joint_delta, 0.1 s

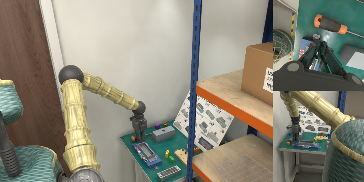R joints 126 -11 -42 105 58 -48 93, 686 -478 53, 1 0 -100, 34 -94 0, 8. Torso joints 562. Camera -612 -377 1009, 90 -6 -43, -10 -99 -6

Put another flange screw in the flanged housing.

R498500499497499500502492
